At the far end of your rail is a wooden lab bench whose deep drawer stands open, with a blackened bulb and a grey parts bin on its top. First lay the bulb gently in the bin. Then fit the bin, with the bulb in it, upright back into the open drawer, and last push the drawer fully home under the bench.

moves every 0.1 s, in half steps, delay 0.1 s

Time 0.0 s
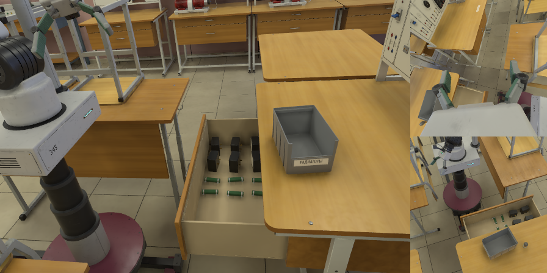C532 R431534400528563427404517478126e295462477

hold
R511506507502502498500
R526512517505506493496
R550524534513510488500
R572534548518514482494
R590544560522518479500
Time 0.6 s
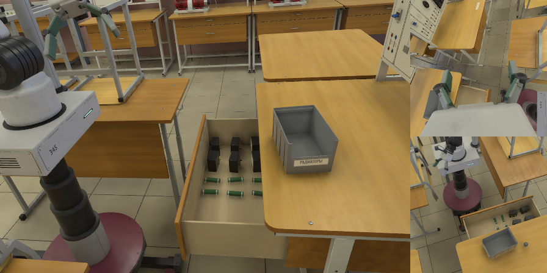C532 R438537404528565429404524484118e302457472

R603550568523520477497
R609552572525522477500
R612554575527522475497
R612554575529524474500
R610554576529524476497
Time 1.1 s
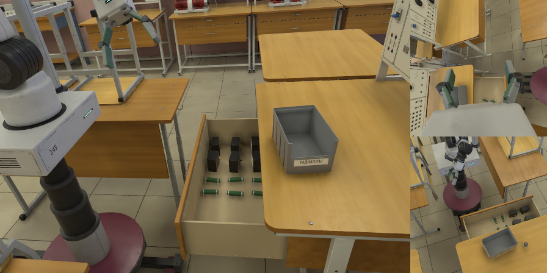C532 R460548419530571436409541504112e330447463

R610554576529524476500
R609554574528524479497
R611554573528526479500
R611554573528526479497
R609554574530526478500
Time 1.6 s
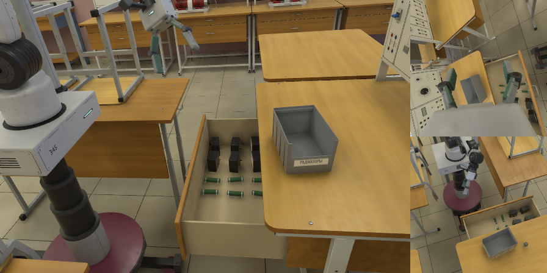C532 R482559434530578445420552529102e359445462

R610552576530526480497
R610552576530526480500
R612552575528528483497
R612554575528528483500
R609552574528528483497
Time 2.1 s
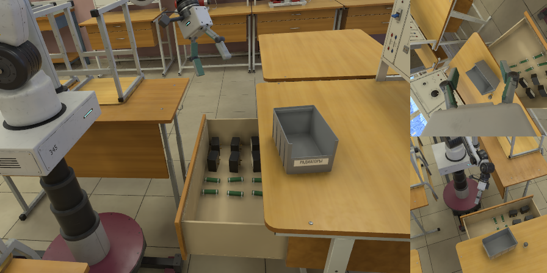C532 R505570449532583455436554555096e384450466

R609554574528528483500
R609552574528528485497
R611554573528530485500
R612554575528530485497
R610552576529530487500
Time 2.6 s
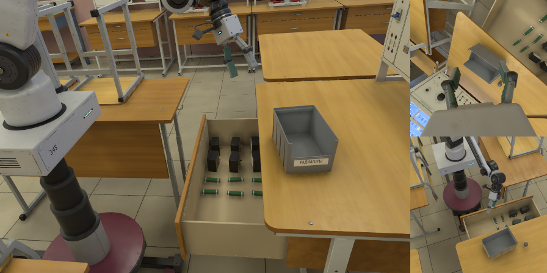C532 R528581465533588465456547576087e406459470

R610552576529530487497
R609552574529530489500
R609554574529530489497
R609552574529530489500
R610552576529532489497
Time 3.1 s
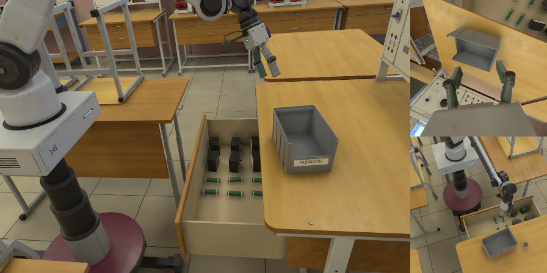C532 R551592480533591475478533592081e425473476

R611552573529532491500
R609554574529532491497
R609558572529530493500
R605562572527530493496
R599574567525528493500
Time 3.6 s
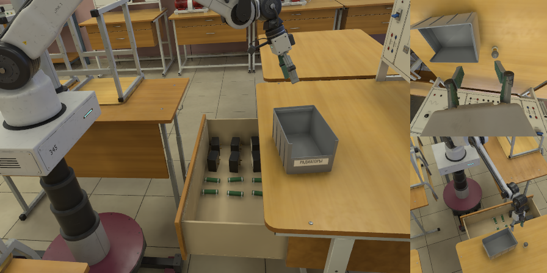C532 R574603495534593486502514599070e441492481

R590588562523526493497
R572600548520520496500
R553606536516514496500
R533598522510510497500
R518580512
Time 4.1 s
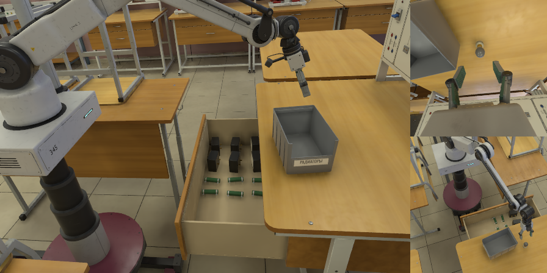C532 R588623505535593493516501599067e453515484

R507554505
hold
R500510500
hold
hold
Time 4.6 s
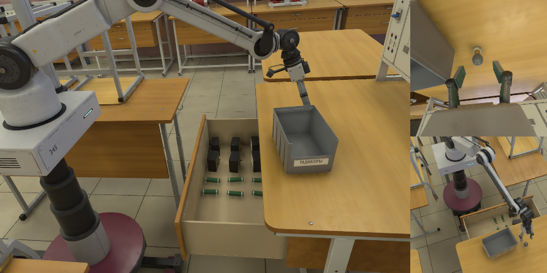C532 R589630506536593493517500598067e455520485

hold
R502500498500492502500
R504502496500484502500
R507506491500474502500
R509508491500466502500
R509510489500460502500
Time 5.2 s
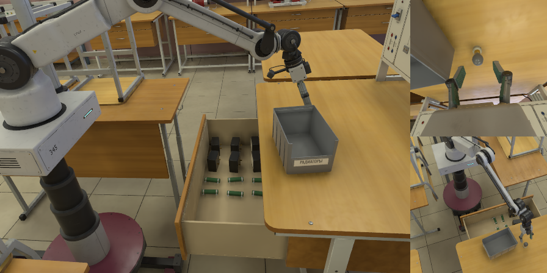C532 R589630505535594497508500600067e456521483

R511510489500456500500
R511510487502454500500
R513514488502454498494
R517532492502460498500
R522552497500470498492
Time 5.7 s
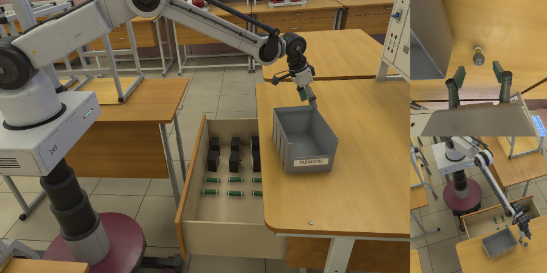C532 R592633503534594508477500597061e458524479

R525564503500482500500
R525564505500492500496
R521556508
R517548506
R511530505
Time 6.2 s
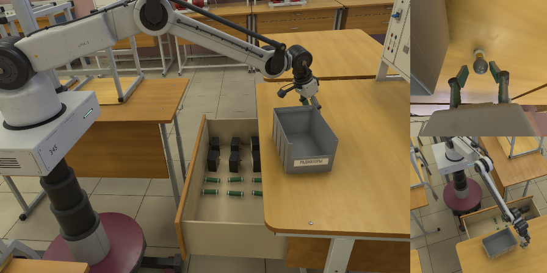C532 R597645503533593512467500594052e461539479

hold
hold
R500502500500500500474
hold
hold
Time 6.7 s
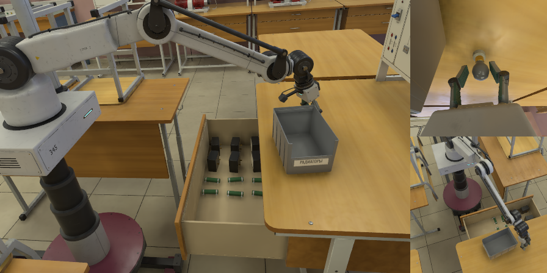C532 R597648504534593512467500594047e462542479

hold
hold
hold
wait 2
R500478500
R500454500
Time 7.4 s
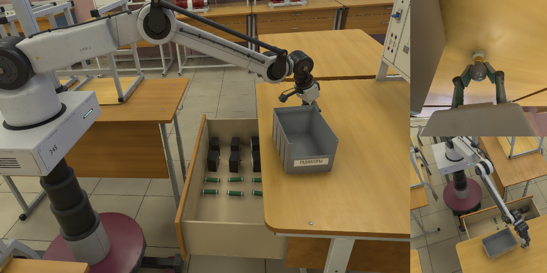C532 R597647504534593512467500594026e461541479

R500422500
R500398500
R500380500
R498368496
R490368483500508500500
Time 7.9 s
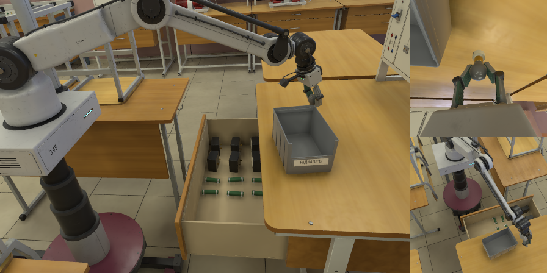C532 R597627504533594512467500594026e459527478

R482376464500518500500
R471406441500530500500
R461442422500538498500
R453474409500544498500
R450492403500548500500
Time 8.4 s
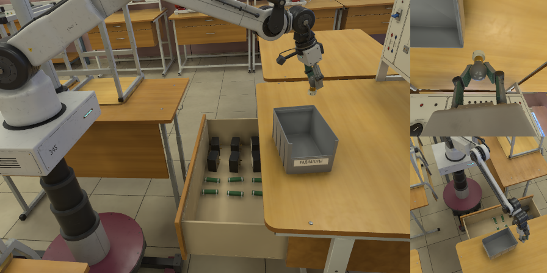C532 R591609492536593505486500599026e452507474

R450500403500550500500
R450504403500548502500
R450504403500548500500
R450502403500548500500
R453502411498546500500
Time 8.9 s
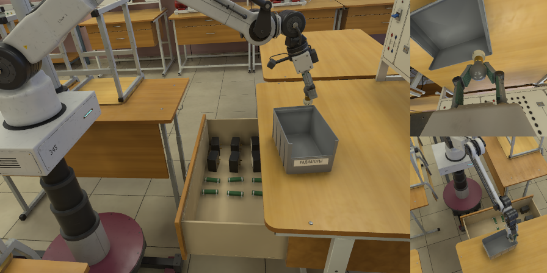C532 R581609472536593493521499598026e446497468

R456502419498542502500
R464502432498534502500
R474502449500526502500
R485500472
hold
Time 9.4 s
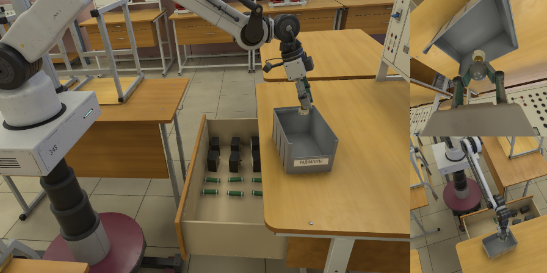C532 R574610459532593485543500590026e444493465

R498500496
hold
hold
R500522498
R502548498
R502582496
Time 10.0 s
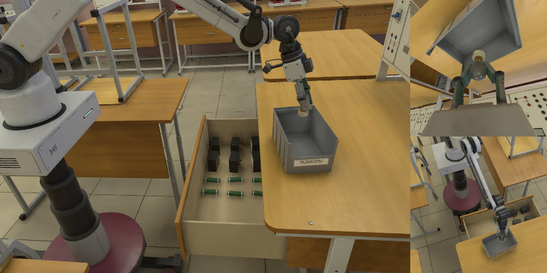C532 R574612458532593485543500590026e445495464

R502606496
R502620496500502500500
R502624496
R502610496
R500590496
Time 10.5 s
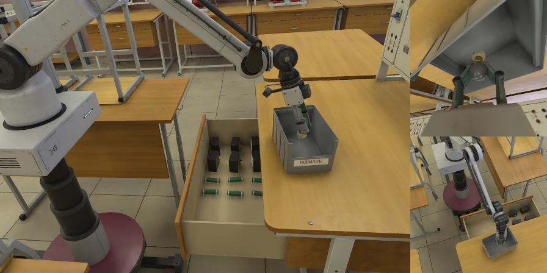C532 R574636457532593484544500590026e453508464

R500564498
R500544500
R500532500
R500524500500500500522
R500516500
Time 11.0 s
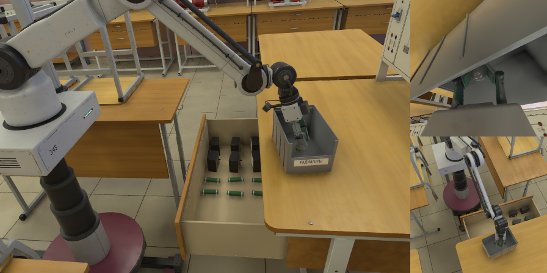C532 R574646457532593484544500590026e456515464

R500508500
hold
hold
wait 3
R500480500
R500456500
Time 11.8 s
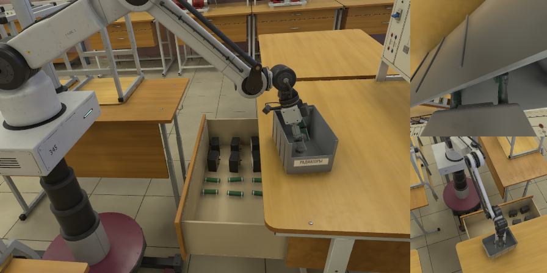C532 R574647457532593484544500590048e456516464

R496424500
R494400503
R488382503502504500500
R485374506504508498500
R478386505510520497500
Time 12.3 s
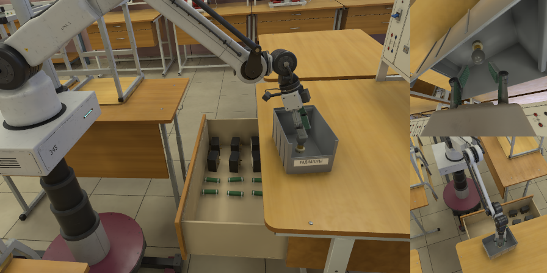C532 R573629457532593484545499589048e449502464

R474410503515530494500
R470444502519538494500
R470472500521540491500
R472490499521542491500
R474498499521542493500
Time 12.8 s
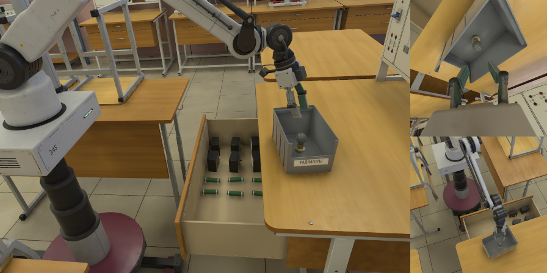C532 R568614458533594488564487576048e442490463

R472500499521542493500
R472502499522542495497
R472502499522542495500
R472502499524542495500
R472502499524542495500
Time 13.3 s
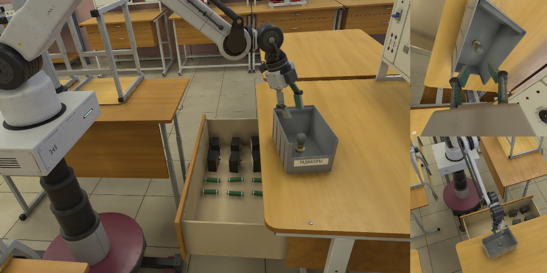C532 R562614457534594492582474551045e439487462

R471500497522542495500
R472500499522540497500
R472500499522540497500
R474500499522538497500
R478500499520536498500
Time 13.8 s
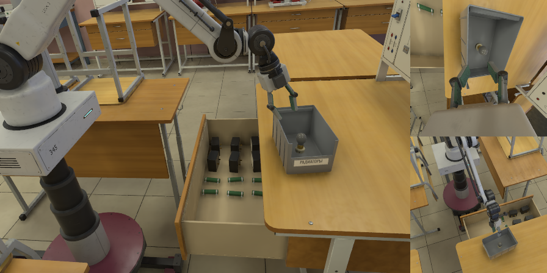C532 R556615457535594497592466520045e436483460

R482500500516528498500
R486500500512522499500
hold
hold
hold
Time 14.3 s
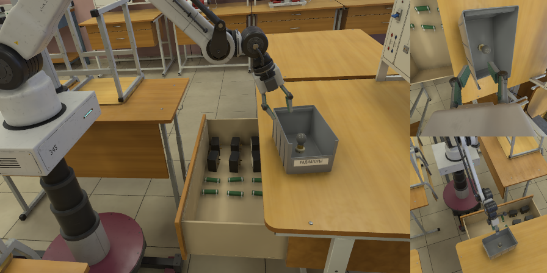C532 R553615457536593500593464500045e435481460

hold
R500518500500500500497
R500536500500500500494
R500560500
R500570498500500500496
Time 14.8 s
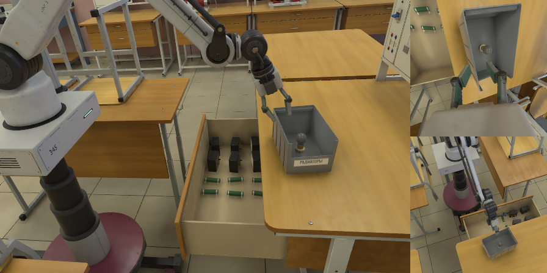C532 R553619457536593500593464500039e437484460

R498570498
R500562498500500502495
R500552500
R500542500
R500528500500500500500
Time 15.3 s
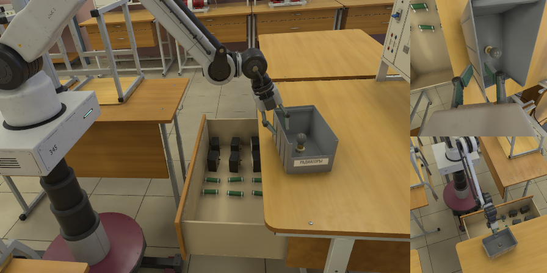C532 R553632457536593500593464500030e443492459

R498514500
hold
R500502500500500500470
hold
hold
